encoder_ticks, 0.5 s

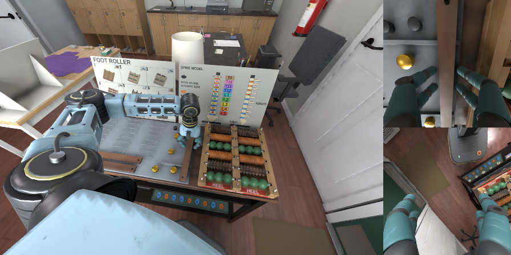R joints 122 84 -91 132 114 -110 -29, 316 -301 263, 0 0 -100, 16 99 0, 112, tips 19 -66 131, 19 66 131, -19 66 131, -19 -66 131. L joints 65 63 -79 115 -105 85 -14, 418 246 27, 0 0 -100, 41 -91 0, 35, tips 19 25 131, 19 -26 131, -19 -26 131, -19 26 131. Torso joints 612. Base. Head 33 49. Camera 118 43 549, 55 36 -75, 55 -84 0
3432,3006,1013,3544,3340,797,1714,112,19,-66,131,19,66,131,-19,66,131,-19,-66,131,2791,2763,1152,3359,858,3015,1886,35,19,25,131,19,-26,131,-19,-26,131,-19,26,131,612,0,0,2048,2425,2602

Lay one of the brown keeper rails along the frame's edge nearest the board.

3432,3006,1013,3544,3340,797,1714,112,19,-66,131,19,66,131,-19,66,131,-19,-66,131,2791,2764,1152,3359,858,3015,1886,8,19,12,128,19,-5,126,-19,-6,126,-19,8,127,612,0,0,2048,2425,2602
